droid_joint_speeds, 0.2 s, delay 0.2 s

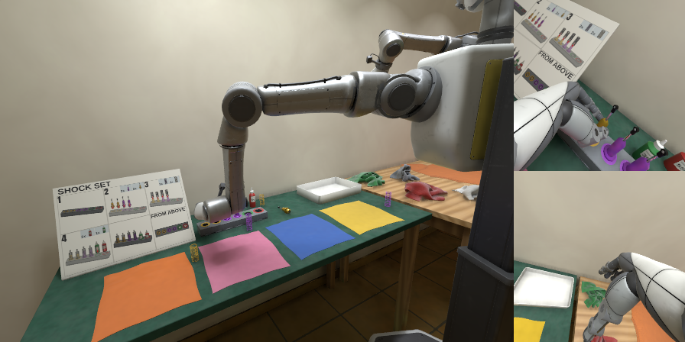R joints 106 41 -65 98 -104 94 -101, 561 31 498, 0 0 -100, 100 0 0, 104, tips 9 -10 133, 25 112 135, 7 113 135, -11 113 131. L joints 8 95 -82 91 116 49 69, 368 775 87, 81 -30 -51, -32 -95 5, 4, tips 16 -35 134, 17 -62 135, 7 -48 68, -11 -47 60. Torso joints 793. Base. Camera -537 626 482, 97 -4 -25, -6 -100 -6

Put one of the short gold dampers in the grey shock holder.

[0.00, 0.00, 0.00, 0.00, 0.00, 0.00, 0.00, 0.00, 0.000, 0.000, 0.000, 0.000, 0.000, 0.000, 0.000, 0.000, 0.000, 0.000, 0.000, 0.000, -0.01, -0.08, 0.01, -0.08, -0.02, 0.01, 0.00, 1.00, 0.000, 0.000, 0.000, 0.000, 0.000, 0.000, 0.000, 0.000, 0.000, 0.000, 0.000, 0.000, 0.000, 0.000, 0.000, 0.00]
